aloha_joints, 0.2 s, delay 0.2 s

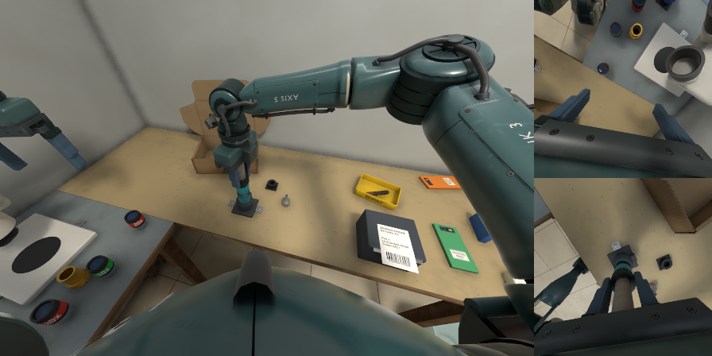R joints 105 4 -106 82 -74 78 15, 451 50 135, 1 1 -100, 86 -50 0, 39. L joints -21 116 24 98 114 -88 18, 408 431 242, 0 0 -100, 0 100 0, 110. Torso joints 311. Base. Head -3 46. Camera 110 -4 480, 70 -3 -72, -5 -100 0
[-0.361, 2.017, 0.427, 1.715, 1.986, -1.542, 0.312, 1.00, 1.827, 0.068, -1.842, 1.435, -1.284, 1.355, 0.260, 0.35, 0.311, 0.000, 0.000, 0.000, -0.049, 0.798]

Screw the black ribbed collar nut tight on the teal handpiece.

[-0.359, 2.017, 0.427, 1.717, 1.986, -1.543, 0.313, 1.00, 1.888, 0.048, -1.922, 1.428, -1.187, 1.301, 1.074, 0.32, 0.311, 0.000, 0.000, 0.000, -0.048, 0.797]
